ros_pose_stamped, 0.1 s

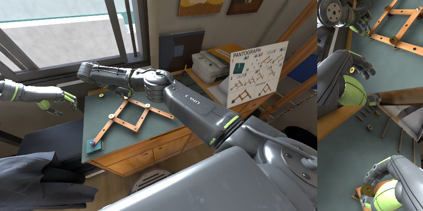R 555 -6 59, 2 -1 -100, 2 -100 1, 19, tips 15 29 124, 24 62 125, 6 63 125, -11 43 56, -22 42 51. L 488 244 133, 0 0 -100, -34 94 0, 36, tips 14 -22 124, 23 -73 126, 6 -72 125, -10 -40 66, -21 -39 60. Base. Head -21 51. Camera 94 -25 500, 58 -23 -78, -36 -93 0
right_pose: {position: {x: 0.5551, y: -0.0057, z: 0.0585}, orientation: {x: 1.000, y: 0.010, z: 0.009, w: 0.004}}
right_gripper: {position: 0.0186}
right_thumb: {thumb_x: 0.0154, thumb_y: 0.0290, thumb_z: 0.1244}
right_index: {index_x: 0.0241, index_y: 0.0619, index_z: 0.1253}
right_middle: {middle_x: 0.0064, middle_y: 0.0634, middle_z: 0.1252}
right_ring: {ring_x: -0.0105, ring_y: 0.0430, ring_z: 0.0559}
right_little: {little_x: -0.0219, little_y: 0.0421, little_z: 0.0509}
left_pose: {position: {x: 0.4878, y: 0.2440, z: 0.1329}, orientation: {x: -0.174, y: 0.985, z: -0.002, w: 0.001}}
left_gripper: {position: 0.0357}
left_thumb: {thumb_x: 0.0144, thumb_y: -0.0219, thumb_z: 0.1241}
left_index: {index_x: 0.0234, index_y: -0.0727, index_z: 0.1256}
left_middle: {middle_x: 0.0060, middle_y: -0.0724, middle_z: 0.1251}
left_ring: {ring_x: -0.0099, ring_y: -0.0399, ring_z: 0.0663}
left_little: {little_x: -0.0209, little_y: -0.0388, little_z: 0.0600}
base: {forward: 0.0000, left: 0.0000, turn_left: 0.000}
head: {pan: -0.372, tilt: 0.890}

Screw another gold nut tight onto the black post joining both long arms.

right_pose: {position: {x: 0.5548, y: -0.0060, z: 0.0592}, orientation: {x: 1.000, y: 0.030, z: 0.003, w: 0.002}}
right_gripper: {position: 0.0228}
right_thumb: {thumb_x: 0.0143, thumb_y: 0.0260, thumb_z: 0.1239}
right_index: {index_x: 0.0242, index_y: 0.0649, index_z: 0.1253}
right_middle: {middle_x: 0.0064, middle_y: 0.0670, middle_z: 0.1258}
right_ring: {ring_x: -0.0107, ring_y: 0.0427, ring_z: 0.0559}
right_little: {little_x: -0.0212, little_y: 0.0412, little_z: 0.0515}
left_pose: {position: {x: 0.4879, y: 0.2441, z: 0.1328}, orientation: {x: -0.174, y: 0.985, z: -0.002, w: 0.001}}
left_thumb: {thumb_x: 0.0146, thumb_y: -0.0218, thumb_z: 0.1241}
left_index: {index_x: 0.0233, index_y: -0.0727, index_z: 0.1255}
left_middle: {middle_x: 0.0060, middle_y: -0.0724, middle_z: 0.1250}
left_ring: {ring_x: -0.0099, ring_y: -0.0400, ring_z: 0.0663}
left_little: {little_x: -0.0206, little_y: -0.0388, little_z: 0.0601}
base: {forward: 0.0000, left: 0.0001, turn_left: 0.000}
head: {pan: -0.370, tilt: 0.891}
